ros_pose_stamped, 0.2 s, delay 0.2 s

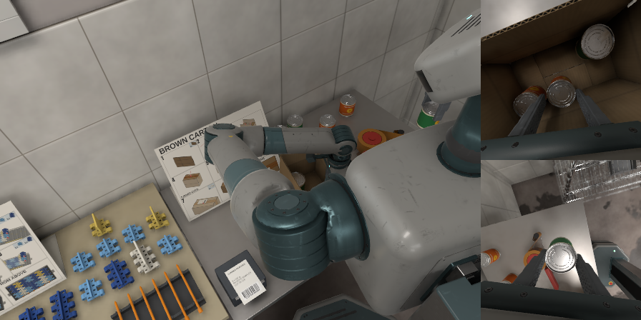R 507 -444 265, 1 0 -100, -99 15 -1, 64. L 422 -61 94, 0 0 -100, 99 -15 0, 69. Base. Camera -156 338 1077, 64 -11 -76, -29 -95 -10
right_pose: {position: {x: 0.5065, y: -0.4439, z: 0.2654}, orientation: {x: -0.653, y: 0.758, z: -0.002, w: 0.002}}
right_gripper: {position: 0.0638}
left_pose: {position: {x: 0.4224, y: -0.0608, z: 0.0944}, orientation: {x: 0.758, y: 0.652, z: 0.000, w: 0.001}}
left_gripper: {position: 0.0689}
base: {forward: 0.0000, left: 0.0000, turn_left: 0.000}

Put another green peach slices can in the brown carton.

right_pose: {position: {x: 0.4904, y: -0.3120, z: 0.2789}, orientation: {x: -0.654, y: 0.756, z: 0.001, w: 0.000}}
right_gripper: {position: 0.0539}
left_pose: {position: {x: 0.4239, y: -0.0584, z: 0.1912}, orientation: {x: 0.758, y: 0.652, z: 0.000, w: -0.001}}
base: {forward: 0.0001, left: 0.0000, turn_left: 0.000}
